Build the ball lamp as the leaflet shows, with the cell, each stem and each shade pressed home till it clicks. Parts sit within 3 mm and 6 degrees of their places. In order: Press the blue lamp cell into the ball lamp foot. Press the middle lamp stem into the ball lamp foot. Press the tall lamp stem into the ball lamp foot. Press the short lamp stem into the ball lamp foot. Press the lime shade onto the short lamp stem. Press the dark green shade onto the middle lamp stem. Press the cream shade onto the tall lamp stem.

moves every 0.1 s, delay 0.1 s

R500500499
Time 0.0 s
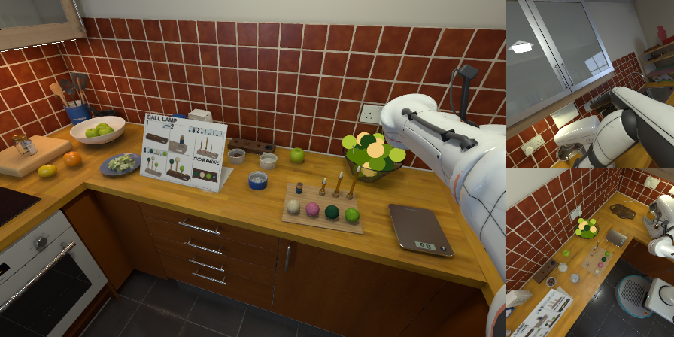C536 R644561331591539514525475406136t521485675i530648677m506649678r482650673l460647646e547536254 E512536

Ri499500500m500498500
Ri497500500m500473498r500485502l500497502
Ri494500500m501437479r501441491l502469509
Ri493500499m502424446r502417458l509424494
Rm503447440r503431425l510415454
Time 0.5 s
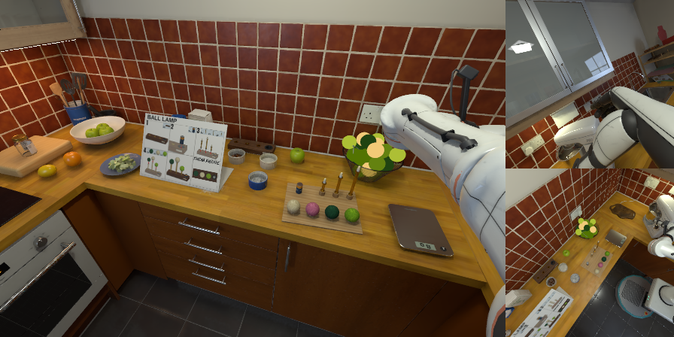C536 R644561331591539514525475406126t521485675i527648677m506615673r482624674l461637651e547536254 E512536

Rm502479458r502470436l506447436
Rm501495485l501488453
Rm500498491r501500492l500502479
Rm500500494r501500497
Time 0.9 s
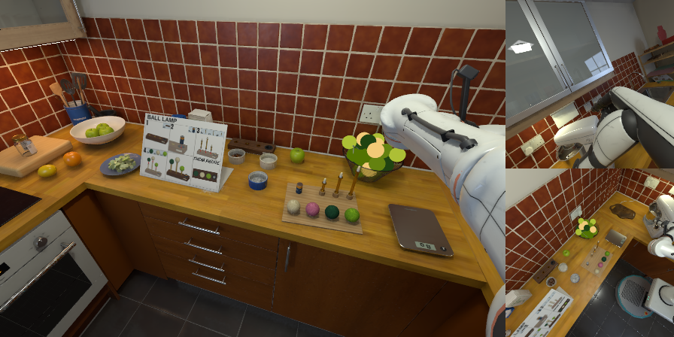C536 R644561331591539514525475406097t521484675i522643678m509562612r485557597l469554593e547536254 E512536

Rm500500495l501500497 B501502500
Rl501500498 B503506500
R499499500 B506511500
B508518500
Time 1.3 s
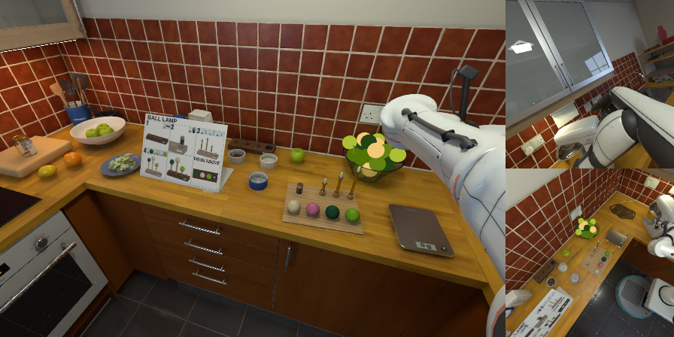C536 R644561331591539514525475406097t521484675i522643678m509562606r486557594l470555586e546536254 E512536

B511524500
B514529500
B517534500
B518538500
